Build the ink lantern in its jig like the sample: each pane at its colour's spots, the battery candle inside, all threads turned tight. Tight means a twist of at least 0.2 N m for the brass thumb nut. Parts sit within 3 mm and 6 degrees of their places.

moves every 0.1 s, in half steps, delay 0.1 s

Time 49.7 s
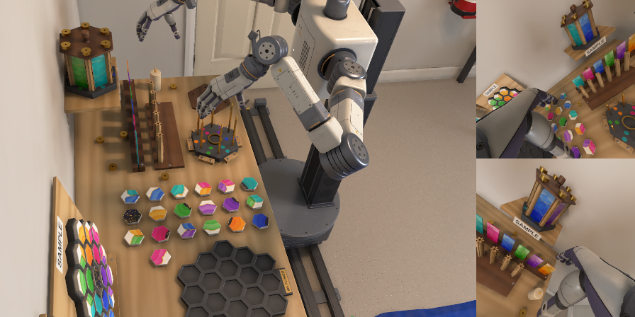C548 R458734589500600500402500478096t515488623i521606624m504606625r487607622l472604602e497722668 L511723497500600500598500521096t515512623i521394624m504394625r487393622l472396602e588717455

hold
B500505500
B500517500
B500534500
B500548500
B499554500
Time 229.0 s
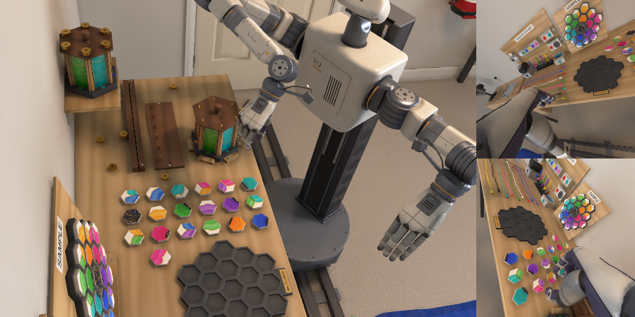C548 R535746490498600499437498422021t515522624i515572625m506544574r490540566l479539560e499679571 L614723402500600500577500564096t515512623i521394624m504394625r487393622l472396602e694720447

R411532524507504508500
R399534526509504512500e475522546
R395536528511504513500e477520545
R397536527511504513500e482518537
R397536527512504515500e484520532
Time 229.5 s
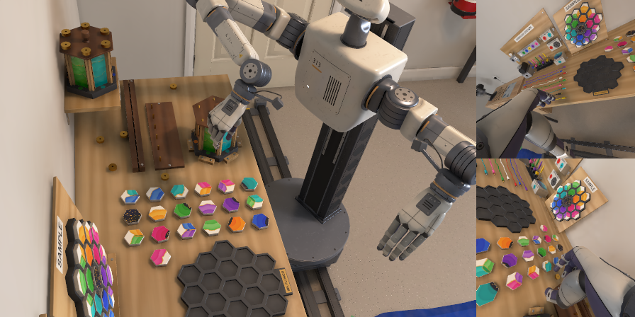C548 R511754496491599506435499424022t514521624i515573625m506544574r490540566l479539560e492684581 L614722402500600500577500564096t515512623i521394624m504394625r487393622l472396602e694720447

R397536527513504516500e487518527
R396534525513506516500e489518521
R396534525513506516500e489518517
R394536526515506518500e490520513
R394536526515506518500e491518505
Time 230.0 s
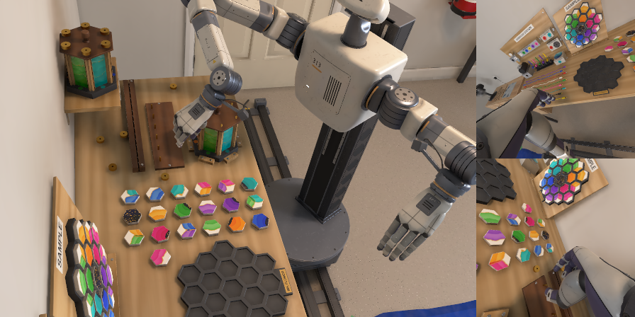C548 R488762502480597516433498426022t514521624i515573625m506544574r490540566l479539560e489689588 L614723402500600500577500564096t515512623i521394624m504394625r487393622l472396602e694720447

R397538527515506518500e492520501
R397540527515506518500e489526500
R399544528515504518500e484546502
R400548530515504516500e482554505
R403552531515504516500e481564507
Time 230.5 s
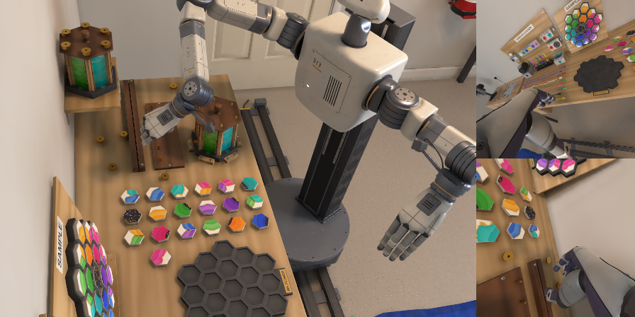C548 R459773510466589531429498429022t514521624i515573625m506544574r490540566l479539560e486696589 L614723402500600500577500564096t515512623i521394624m504394625r487393622l472396602e694720447

R403556531515506516500e485558501
R407558532514506514500e490550495
R413558529511504513500e490556497
R419556529509502512500e492554501
R431550527508502510500
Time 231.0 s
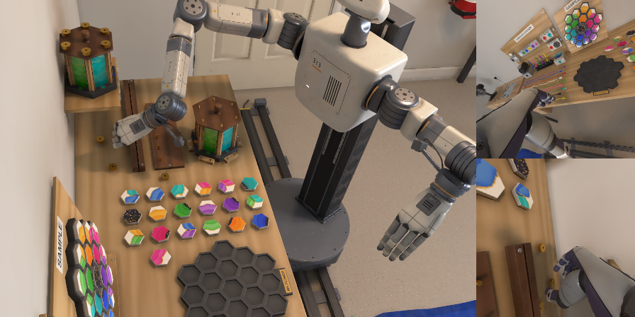C548 R436786518458580543427498432022t514521624i515573625m506544574r490540566l479539560e483710589 L614722402500600500577500564096t515512623i521394624m504394625r487393622l472396602e694720447

R444540522
R463528514503500503500
R476518509501500504500
R489508504
hold
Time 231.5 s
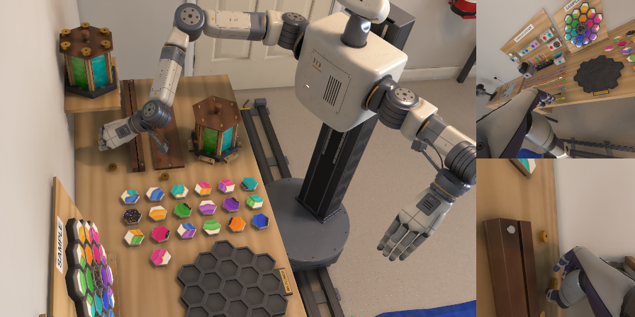C548 R424794522455576546426497433022t514521624i515573625m506544574r490540566l479539560e482718588 L614723402500600500577500564096t515512623i521394624m504394625r487393622l472396602e694720447

hold
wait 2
R487500505500502500500
R476502509
R469506519
R473508523
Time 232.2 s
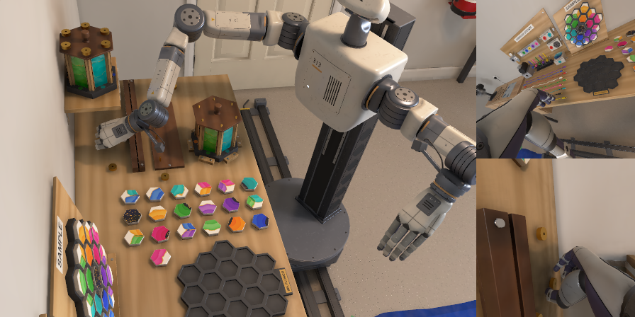C548 R421794523455576547426497433022t514521624i515573625m506544574r490540566l479539560e482718588 L614723402500600500577500564096t515512623i521394624m504394625r487393622l472396602e694720447

R477506524
R485504517
R491502510
hold
hold
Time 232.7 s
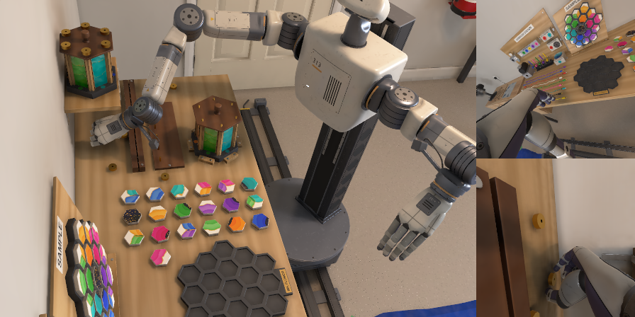C548 R417796528455576547426497433022t514521624i515573625m506544574r490540566l479539560e481720591 L614722402500600500577500564096t515512623i521394624m504394625r487393622l472396602e694720447

Rt500506500i500494500
Rt500502500i500497500
Rt501506499i501494499m500500499r500500499l500500499
Rt500504500i500495500m500499500r499500500l500501500
hold
Rm500500501r500500501l500500501
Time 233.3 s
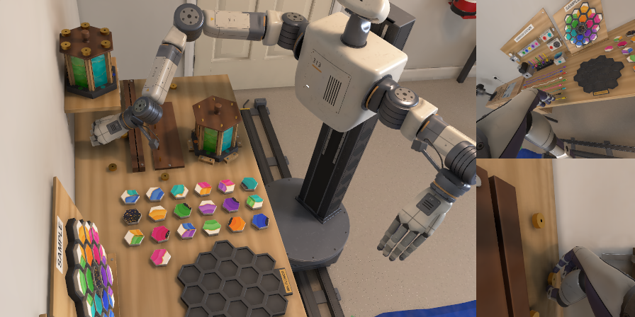C548 R417796528455576547425497433014t515527624i516567625m506544574r490540566l479539559e481720591 L614722402500600500577500564096t515512623i521394624m504394625r487393622l472396602e694720447

Rt500503500i500495500
Rt500504500i500499500
Rt500502499i500497499r500500499l500500499
Rt501507498i501493498m500500498r500500498l500500498
Rt502510497i502488496m500500497r500500497l501500497
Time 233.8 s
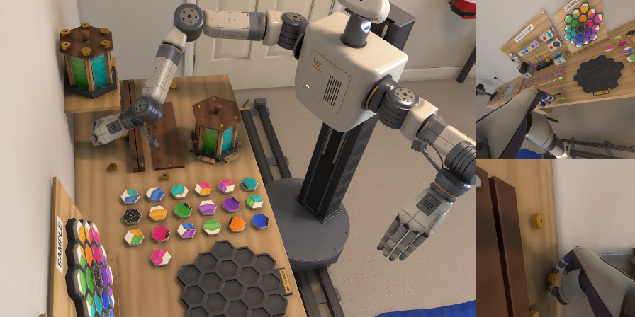C548 R417796528455576547425497433011t515529625i515565626m506544575r490540566l479539560e481720591 L614722402500600500577500564096t515512623i521394624m504394625r487393622l472396602e694720447

Ri502489497r500500497
R501500497t501511497m500500497r500500497l501501497
R509498490m500500497r500500497
R516494481m500500497r500500497l501500498
R528488472m500500497r500500497l500500498
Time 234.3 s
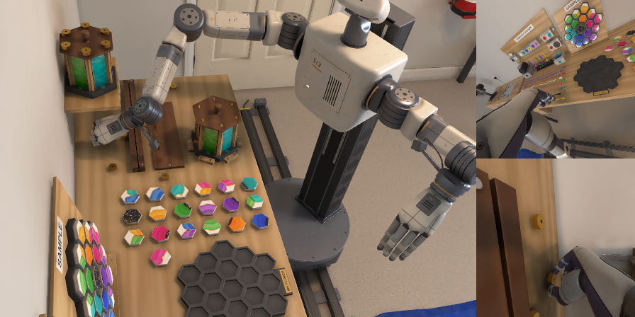C548 R417796527455576547425497433009t515529624i516563625m507544571r490540562l479540556e481720591 L614722402500600500577500564096t515512623i521394624m504394625r487393622l472396602e694720447

R539480468
R561466468m500500497r500501497l500500498
R580452473
R590440482m500500497l500501498
R591434493
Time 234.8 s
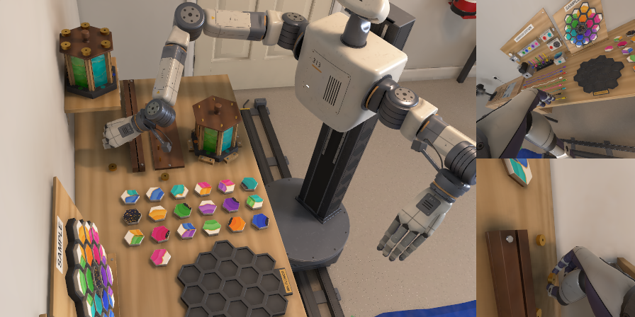C548 R430789520455576546426497433009t515529624i516564625m507544566r490540558l479540553e482716589 L614723402500600500577500564096t515512623i521394624m504394625r487393622l472396602e694720447

R592430499501500497500m500500497r499501499e505452513
R591430503e507450512
R592430505m500501498l500501499e508452510
R594432504500500500500r500501499
R596436504
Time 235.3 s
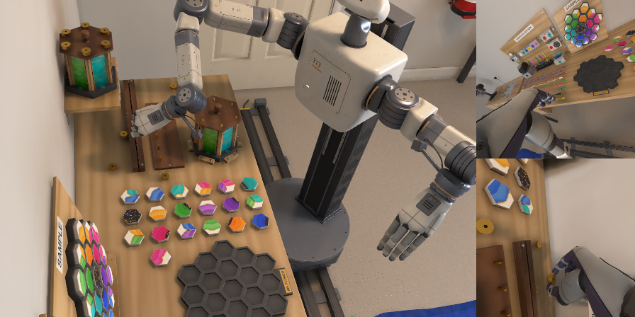C548 R452772519455577546426497433010t515529624i516564625m507544563r490541557l478541552e483706592 L614723402500600500577500564096t515512623i521394624m504394625r487393622l472396602e694720447

R600440504502500499500
R604448507e511466483
R606454508e511466479
R604464509502500499500e514462471
R600472509e522448463
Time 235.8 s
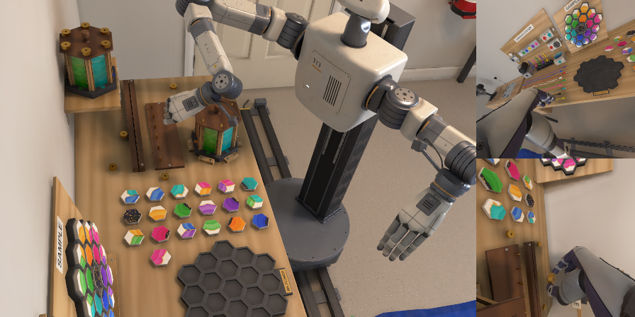C548 R477758521455576546427497432010t515529624i516564625m507545562r490542556l478542551e486697589 L614722402500600500577500564096t515512623i521394624m504394625r487393622l472396602e694720447

R586478507e530440461
R571482507500500500500e534438465
R552488506e529452476
R534494504e521466483
R516498502e512482491
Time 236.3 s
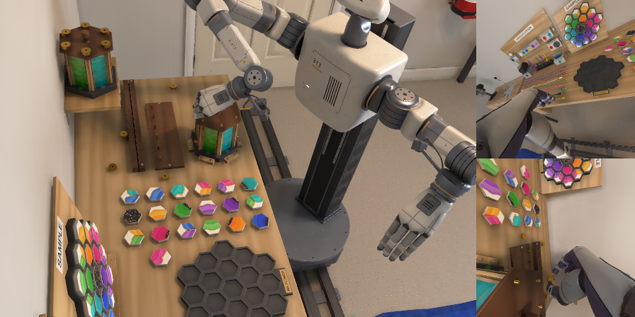C548 R497753523454576545427496432010t515529624i516564625m507545562r490542556l478542551e492684581 L614723402500600500577500564096t515512623i521394624m504394625r487393622l472396602e694720447

hold
hold
hold
hold
R502506499
R504512499
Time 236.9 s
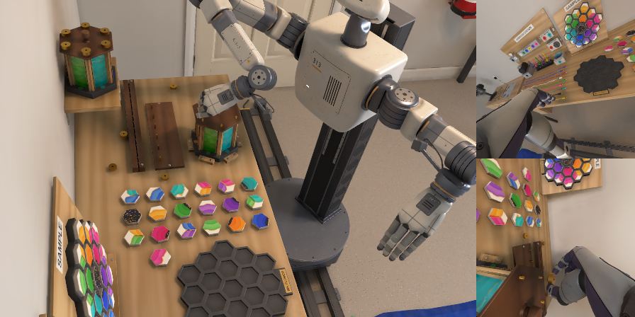C548 R499752523454576546427497432010t515529624i516564625m507545562r490542556l478542551e494682580 L614722402500600500577500564096t515512623i521394624m504394625r487393622l472396602e694720447

R506516498
R506514498
R502512499
R496508501
R493506503
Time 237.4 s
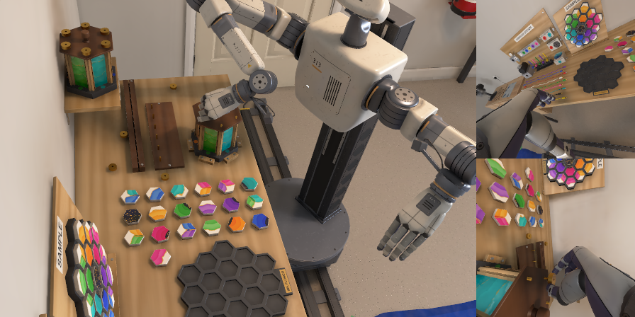C548 R500756523454576546427497432010t515529624i516564625m507545562r490542556l478542551e494684578 L614723402500600500577500564096t515512623i521394624m504394625r487393622l472396602e694720447

R494506502
R498506501
R500506500
R500504500
hold
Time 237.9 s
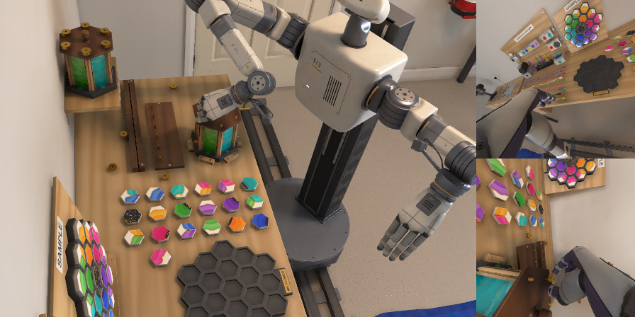C548 R499757523454576546427497432010t515529624i516564625m507545562r490542556l478542551e493685578 L614722402500600500577500564096t515512623i521394624m504394625r487393622l472396602e694720447

hold
Rt502511497r500501499
hold
hold
R500502500
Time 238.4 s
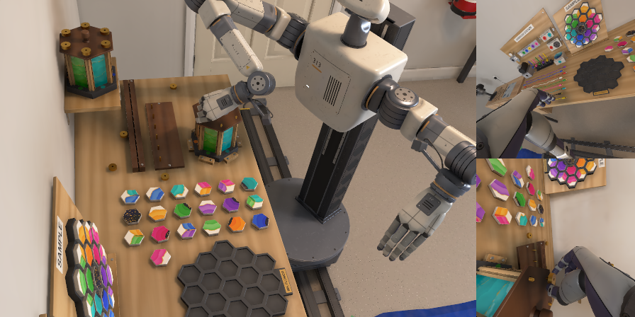C548 R499757524454576546427497432010t515529624i516564625m507545562r490543556l478542551e493685578 L614722402500600500577500564096t515512623i521394624m504394625r487393622l472396602e694720447

R500504500t501508498i500492498
Rt500503499i500497499
Rt500499500i500501500
Rt500497500i501503500
Rt500495500i501505500
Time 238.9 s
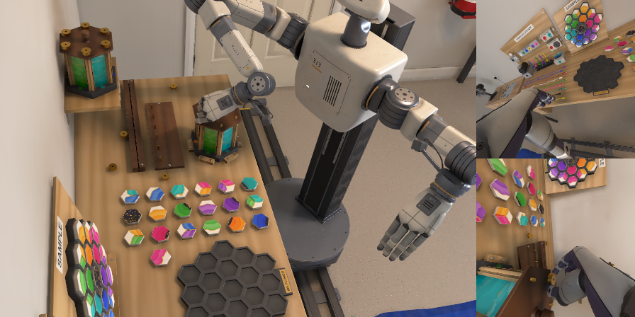C548 R499758524454576546427497432012t516528624i515565625m507545562r490543556l478542551e493685578 L614723402500600500577500564096t515512623i521394624m504394625r487393622l472396602e694720447

Rt500493500i500507500m500499505r500498504l500498504
Rt499495500m500499506r500499503l500499503
Rm500501507r500498507l501498506
Rm500500506r500499504
Rm500500505l500500503
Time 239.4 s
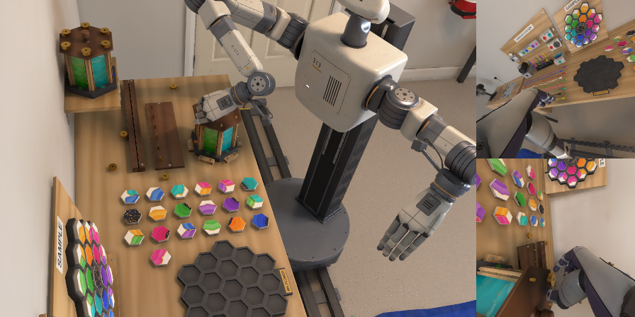C548 R499758524454576546427497432022t515521624i516572625m507545569r490541561l478540555e493685578 L614722402500600500577500564096t515512623i521394624m504394625r487393622l472396602e694720447

Rm499499504r500500502l500500502
Rr500500502l500500502
R500498500r500500502
R500484500m500500501r500500502
R498468501499502498500i499501500r500500502l501500501
R488464502494520496500e508476514
